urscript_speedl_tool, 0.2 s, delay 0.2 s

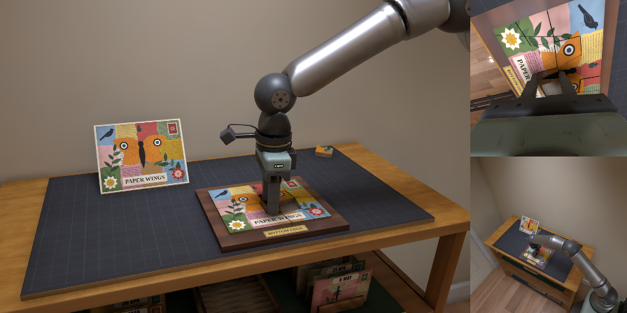R 76 403 701, 0 100 0, -12 0 99, 43. Base. Camera 449, 1 40 92, 100 -1 0

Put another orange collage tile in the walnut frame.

speedl(in_tool([0.000, 0.001, 0.002, 0.00, 0.00, 0.00]), a=5)
rq_move(144)
set_base([0.000, 0.000, 0.00])
